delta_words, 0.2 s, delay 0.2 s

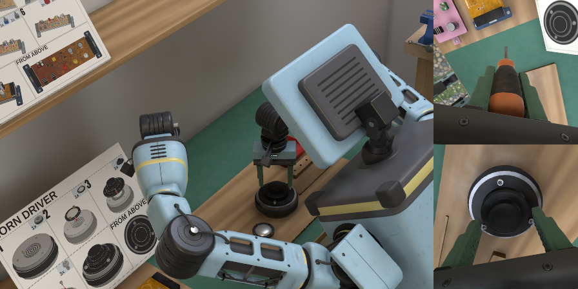R 65 1264 1504, 0 100 0, -100 0 8, 66. L -196 1112 1275, 1 100 -1, -29 2 96, 29. Base. Camera 1360, -4 60 80, 100 7 0

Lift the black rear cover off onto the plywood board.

R right 1 down 15 near 1 tipaway 0 L up 1 close 29
